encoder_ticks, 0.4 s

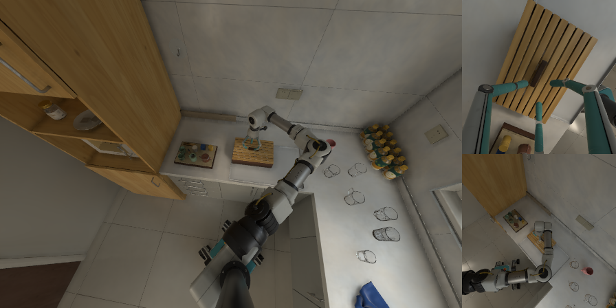R joints 52 97 -58 89 -86 83 50, 380 -607 142, 0 0 -100, -54 84 0, 55, tips 0 -34 200, 30 17 199, -29 17 199. Torso joints 367. Base. Head -46 59. Camera 46 -62 1076, 36 -37 -86, -72 -70 0
2637,3151,1391,3055,1071,2988,2615,55,0,-34,200,30,17,199,-29,17,199,367,0,0,2048,1527,2717

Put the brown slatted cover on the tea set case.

2647,3193,1339,3057,1100,2948,2541,56,0,-35,200,30,16,200,-29,16,199,365,0,0,2048,1528,2717
